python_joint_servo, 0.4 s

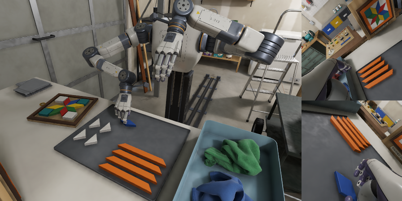R joints 60 44 -86 120 31 -67 64, 478 -88 34, 0 0 -100, 93 36 -1, 30, tips 16 16 107, 16 78 107, 6 44 74, -10 40 66, -21 39 59. L joints 102 38 -73 112 72 -98 70, 526 113 359, 0 0 -100, -100 0 0, 96, tips 15 12 123, 21 -106 124, 4 -106 125, -13 -107 122, -28 -104 102. Torso joints 686. Base. Camera 1102 347 608, -77 -37 -52, -45 89 3
right.servo_j([1.052, 0.761, -1.503, 2.098, 0.534, -1.175, 1.110])
right.gripper.move(0.030)
right.move_thumb(0.016, 0.016, 0.107)
right.move_index(0.016, 0.078, 0.107)
right.move_middle(0.006, 0.044, 0.074)
right.move_ring(-0.010, 0.040, 0.066)
right.move_little(-0.021, 0.039, 0.059)
left.servo_j([1.772, 0.665, -1.274, 1.960, 1.254, -1.709, 1.221])
left.gripper.move(0.096)
left.move_thumb(0.015, 0.012, 0.123)
left.move_index(0.021, -0.106, 0.124)
left.move_middle(0.004, -0.106, 0.125)
left.move_ring(-0.013, -0.107, 0.122)
left.move_little(-0.028, -0.104, 0.102)
torso.move(0.686)
base.move(0.000, 0.000, 0.000)

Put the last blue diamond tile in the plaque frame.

right.servo_j([1.042, 0.751, -1.506, 2.088, 0.520, -1.159, 1.108])
right.move_index(0.016, 0.079, 0.108)
right.move_middle(0.006, 0.044, 0.073)
right.move_ring(-0.010, 0.041, 0.065)
left.servo_j([1.771, 0.666, -1.273, 1.960, 1.254, -1.708, 1.220])
